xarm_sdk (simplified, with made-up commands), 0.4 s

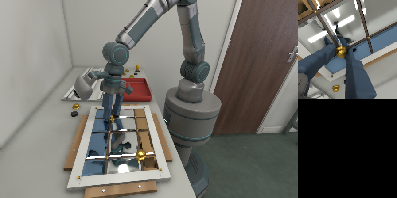R 499 280 34, 14 14 -98, 65 73 20, 33. Base. Camera 440 808 405, -17 -86 -48, -99 15 8
arm.set_servo_cartesian([498.8, 279.9, 34.4, 168.5, 0.5, 138.0])
arm.set_gripper_position(314)
base.move(0.0, 0.0, 0.0)

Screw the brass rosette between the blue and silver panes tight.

arm.set_servo_cartesian([486.5, 282.7, 34.0, 168.6, 0.2, 191.1])
base.move(0.1, 0.0, 0.0)
